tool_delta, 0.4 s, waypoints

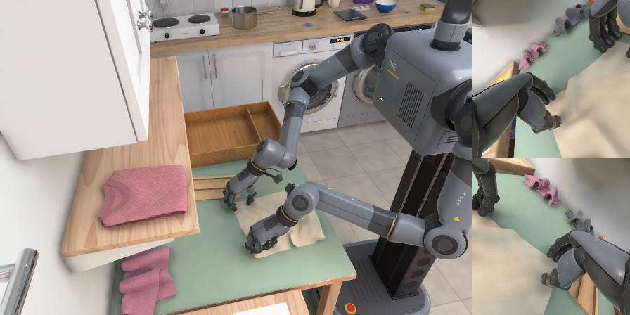R -22 856 773, -1 100 0, -96 -1 -29, 35, tips 17 21 123, 26 73 124, 6 73 124, -15 73 121. L 43 857 604, -1 100 0, 97 1 22, 35, tips 17 -21 123, 26 -73 125, 6 -73 124, -13 -40 66. Base. Camera 1699, -3 64 77, 100 5 0

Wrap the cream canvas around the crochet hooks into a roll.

R500500504500500500501t500500500i500499500m500499500r500499500 L500500504500500500501t500500500i500500500m500500500r500500499 B500500500
